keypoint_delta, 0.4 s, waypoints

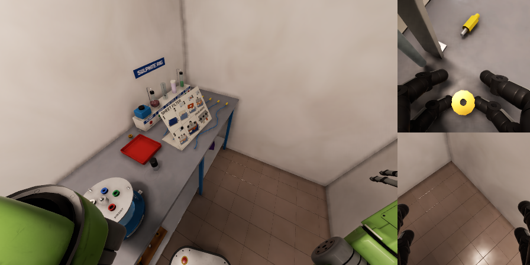R 681 461 174, 53 82 22, 39 0 -92, 126, tips 18 -74 147, 18 74 147, -18 74 147, -18 -74 147. L -746 733 -35, -2 80 -60, -100 0 4, 37, tips 18 27 147, 18 -27 147, -18 -20 147, -18 19 147. Base. Camera 1581, 0 70 71, 100 0 0

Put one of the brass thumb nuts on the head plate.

R501500500500500500499502500t500500500i500500500m500500500r500500500 L486467508494500501503500500t500500500i500500500m500517494r500484494 B500500500
